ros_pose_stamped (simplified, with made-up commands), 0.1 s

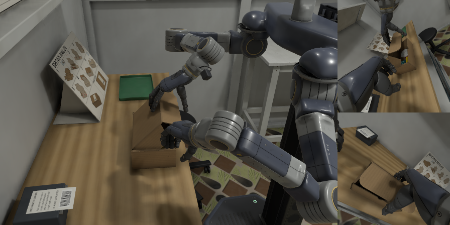R 451 9 162, 9 -1 -100, 99 -8 9, 96, tips 15 -10 124, 22 104 125, 4 105 125, -12 105 121, -28 103 103. L 459 226 153, 23 -20 -95, -25 93 -26, 34, tips 15 -22 124, 21 -71 125, 4 -71 125, -13 -72 122, -27 -73 109. Base. Camera 595 849 678, -14 -84 -53, -99 16 0
right_pose: {position: {x: 0.4513, y: 0.0086, z: 0.1621}, orientation: {x: 0.733, y: 0.678, z: 0.030, w: 0.031}}
right_gripper: {position: 0.0960}
right_thumb: {thumb_x: 0.0155, thumb_y: -0.0104, thumb_z: 0.1236}
right_index: {index_x: 0.0217, index_y: 0.1041, index_z: 0.1246}
right_middle: {middle_x: 0.0038, middle_y: 0.1050, middle_z: 0.1250}
right_ring: {ring_x: -0.0121, ring_y: 0.1046, ring_z: 0.1214}
right_little: {little_x: -0.0284, little_y: 0.1031, little_z: 0.1029}
left_pose: {position: {x: 0.4589, y: 0.2262, z: 0.1526}, orientation: {x: -0.141, y: 0.978, z: -0.118, w: 0.101}}
left_gripper: {position: 0.0341}
left_thumb: {thumb_x: 0.0149, thumb_y: -0.0219, thumb_z: 0.1242}
left_index: {index_x: 0.0207, index_y: -0.0710, index_z: 0.1251}
left_middle: {middle_x: 0.0038, middle_y: -0.0710, middle_z: 0.1250}
left_ring: {ring_x: -0.0130, ring_y: -0.0720, ring_z: 0.1217}
left_little: {little_x: -0.0272, little_y: -0.0735, little_z: 0.1093}
base: {forward: 0.0000, left: 0.0000, turn_left: 0.000}

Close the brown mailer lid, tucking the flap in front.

right_pose: {position: {x: 0.4519, y: 0.0077, z: 0.1676}, orientation: {x: 0.734, y: 0.679, z: -0.021, w: -0.025}}
right_thumb: {thumb_x: 0.0154, thumb_y: -0.0106, thumb_z: 0.1239}
right_index: {index_x: 0.0218, index_y: 0.1022, index_z: 0.1250}
right_middle: {middle_x: 0.0035, middle_y: 0.1040, middle_z: 0.1252}
right_ring: {ring_x: -0.0122, ring_y: 0.1045, ring_z: 0.1214}
right_little: {little_x: -0.0284, little_y: 0.1034, little_z: 0.1032}
left_pose: {position: {x: 0.4589, y: 0.2262, z: 0.1524}, orientation: {x: -0.140, y: 0.978, z: -0.118, w: 0.101}}
left_gripper: {position: 0.0342}
left_thumb: {thumb_x: 0.0151, thumb_y: -0.0214, thumb_z: 0.1243}
left_index: {index_x: 0.0205, index_y: -0.0711, index_z: 0.1250}
left_middle: {middle_x: 0.0038, middle_y: -0.0709, middle_z: 0.1253}
left_ring: {ring_x: -0.0130, ring_y: -0.0712, ring_z: 0.1217}
left_little: {little_x: -0.0273, little_y: -0.0732, little_z: 0.1094}
